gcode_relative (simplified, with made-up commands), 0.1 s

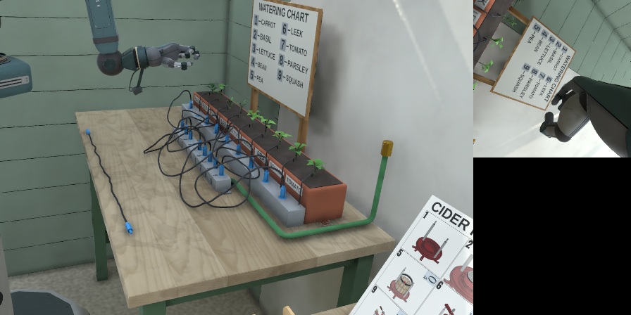R 407 -444 1171, 10 -99 -4, 94 8 34, 10, tips 18 29 106, 18 65 108, 6 43 74. Base. Camera -662 -1162 1427, 81 43 -39, 49 -87 6

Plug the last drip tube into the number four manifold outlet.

G91 G1 X-24.5 Y-3.2 Z-14.6 A2.7 B1.7 C-2.5 S9.7
